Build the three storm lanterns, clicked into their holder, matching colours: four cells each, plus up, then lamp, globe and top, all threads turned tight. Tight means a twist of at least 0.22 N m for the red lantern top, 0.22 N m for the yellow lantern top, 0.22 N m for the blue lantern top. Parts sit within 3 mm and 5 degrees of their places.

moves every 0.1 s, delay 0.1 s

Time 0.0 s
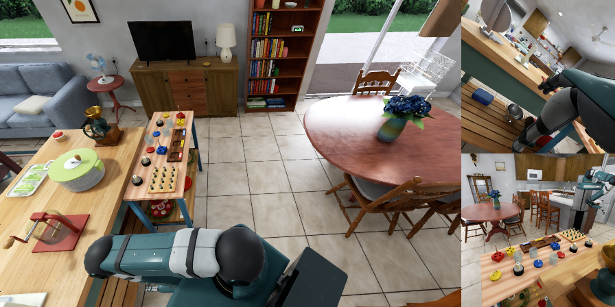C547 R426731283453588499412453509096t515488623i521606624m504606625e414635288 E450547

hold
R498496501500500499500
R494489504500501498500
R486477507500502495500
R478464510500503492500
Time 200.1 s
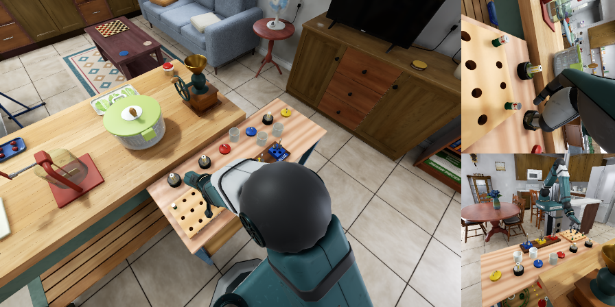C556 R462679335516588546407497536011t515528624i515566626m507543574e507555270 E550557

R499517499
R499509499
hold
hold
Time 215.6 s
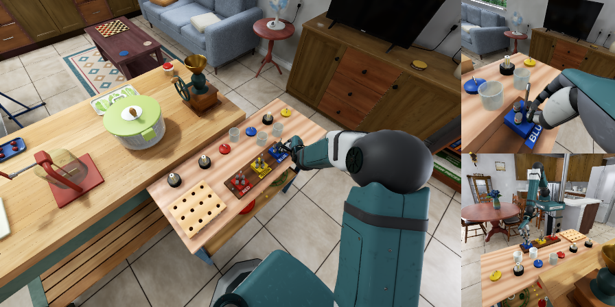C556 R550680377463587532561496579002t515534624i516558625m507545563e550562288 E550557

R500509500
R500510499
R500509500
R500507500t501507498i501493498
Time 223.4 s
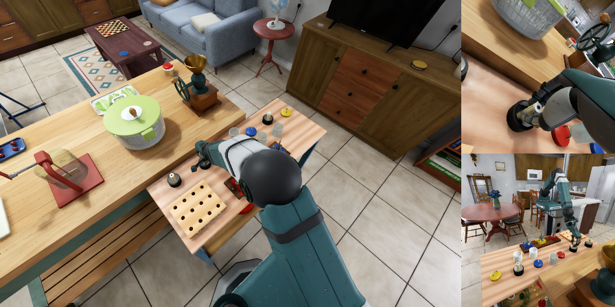C556 R462686366498600504453496588013t515529624i524557626m506556626e509572286 E550557

Rt502515496i499496498m500495497
R500495500t501512496i499494498
R500488500t501512496i499493497m499493497
R504479497i499493498
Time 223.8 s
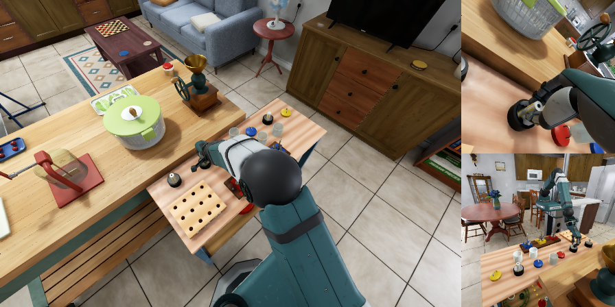C556 R462686366498600504453496588009t516533624i524558625m507557625e509571286 E550557

R512472492500501500500t500507498i499495498m499495498
R522467485500503500500i499496499
R532465479500504500500t500508498i499495499
R539464475500504500500t500510497m500495498
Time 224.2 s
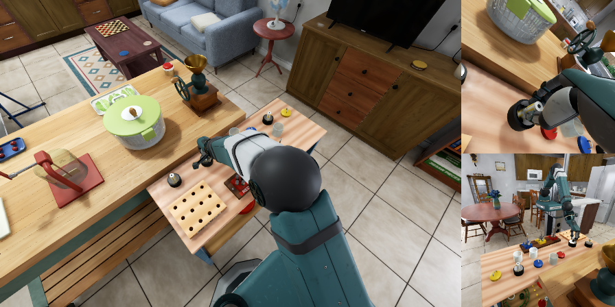C556 R467674363498600504455495589009t516533624i524557625m506557625e513561280 E550557

R542463473499505500500t500512497i499494498m500494498
R542463472499505500500
R542463473499505499500
R541465475499505499500t500512496m500494497
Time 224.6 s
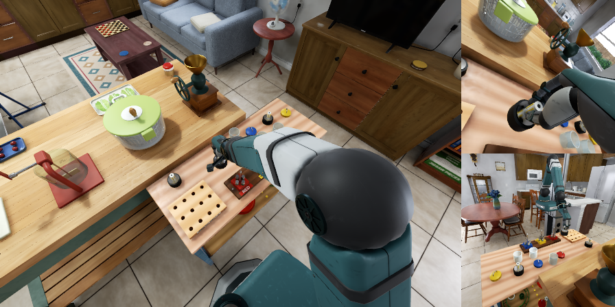C556 R484659351498600505461495592008t516533624i524557625m506556625e524545267 E550557

R537469477499506500500
R529480482499505500500
R520493488500503499500
R512508494
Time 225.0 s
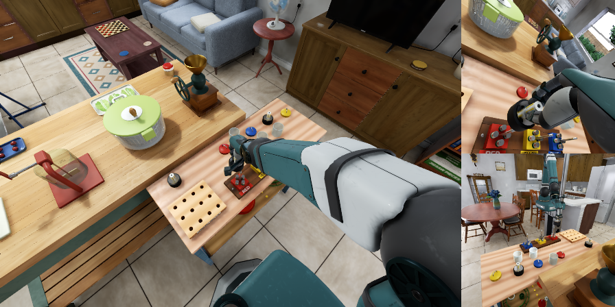C556 R499646342498600504469495595008t516533624i524557625m506556625e533535252 E550557

R506522498
R503527500499501500500
R501524500
R501515500
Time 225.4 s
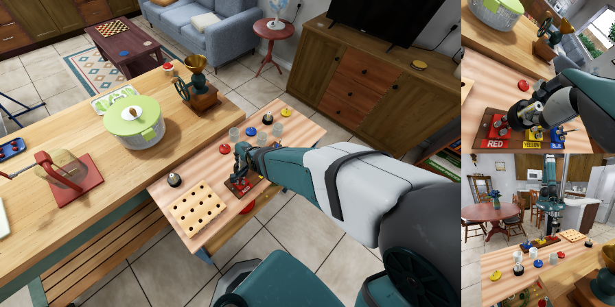C556 R502653340499600504470496595008t516533624i524557625m506556625e533536255 E550557

R500506500
hold
hold
hold
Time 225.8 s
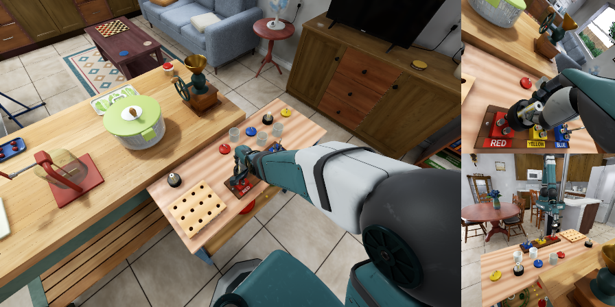C556 R502657340499600504470496595008t516533624i524557625m506556625e532538258 E550557

R501501500501500500500
R501504500502500500500
R501504499
R500504499
R500505500
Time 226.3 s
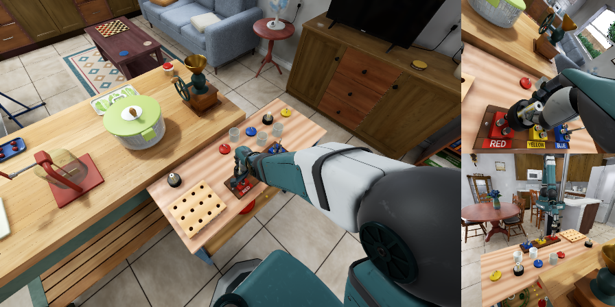C556 R502659340498600506470494595008t516533624i524557625m506556625e532538259 E550557

R500506500
R500504500
hold
hold
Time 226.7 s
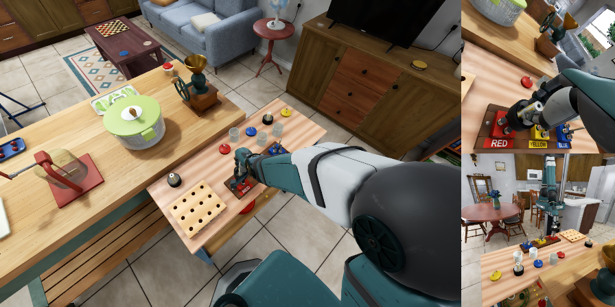C556 R502661340498600505470494595008t516533624i524557625m506556625e531539261 E550557

R500505500
R500511500
R500517500
R500522499
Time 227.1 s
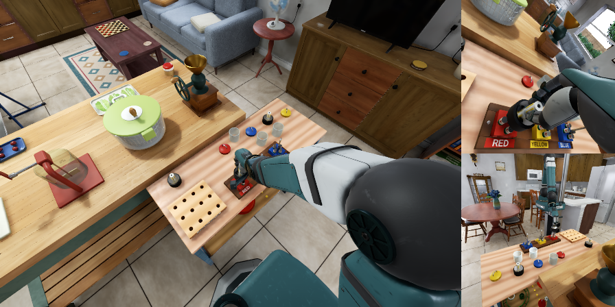C556 R502663340498600506470494595008t516533624i524557625m506556625e531540263 E550557

R500524499
R500523500
R501517500
R501511500t499509497i498495498m500496498
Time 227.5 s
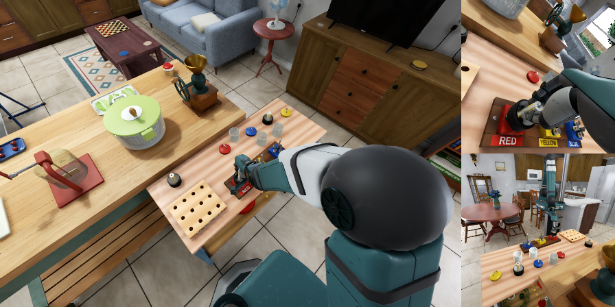C556 R502673340498600505470494595008t516533624i524557625m506556625e528545270 E550557

R500505500t500503499i499498499m500498499
R500502500t500499500i500501500m500501500
Rt500497500i501503500m500503500
R500499500t500499500i500501500m500501500
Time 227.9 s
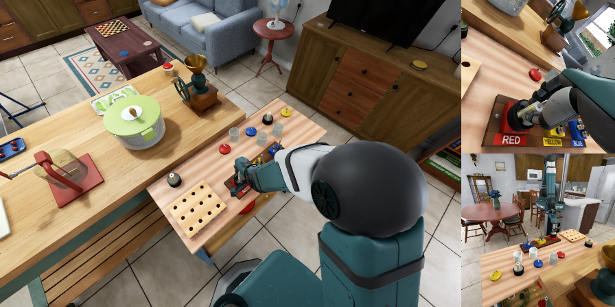C556 R502676340498600506470494595010t516532624i524558625m506557625e528547272 E550557

R500492500t500498500i500503500m500503500
R500483499t500491500i500511500m500511500
R499473499t500490500i500512500m500512500
R495465500500499500500t500494500
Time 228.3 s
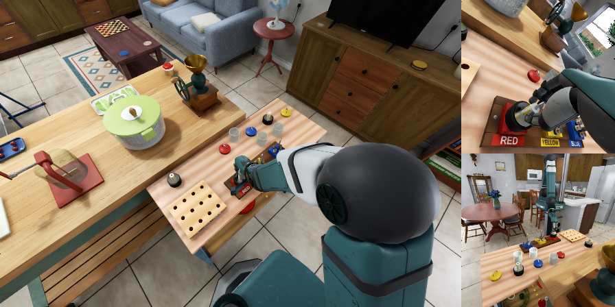C556 R503673340498600506470494595019t516528624i524563625m506562625e529545269 E550557

R487465501500497500500t499498500
R477470501500495500500
R463483502500493500500
R451497502500491500500
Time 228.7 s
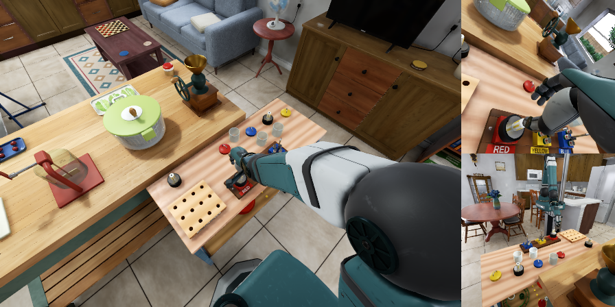C556 R497659340498600506466494594034t515522624i524572625m506571625e530539260 E550557

R443510503499489500500
R440518502499489500500
R439521502500490500500
R438521502500490501500
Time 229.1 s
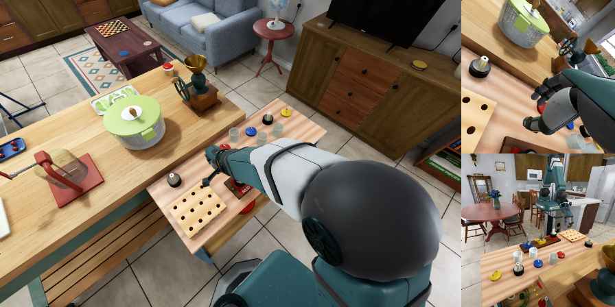C556 R474661342498600504452495588035t515522624i524572625m506571625e520544264 E550557

R438521502500491501500
R440521501500491500500
R443521501500492500500
R448519501500493501500
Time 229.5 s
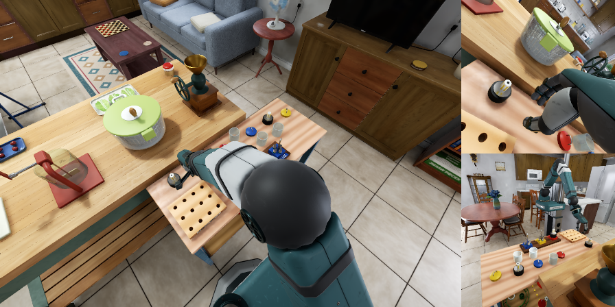C556 R445671343498600503439496579035t515522624i524572625m506571625e503559272 E550557

R461513500501495501500
R476508500501497501500
R489504500
hold
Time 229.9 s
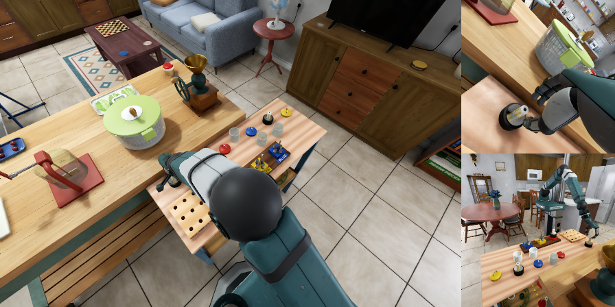C556 R431676343497600503434496575035t515522624i524572625m506571625e498565273 E550557

R499500499500500500500
hold
hold
R500504500
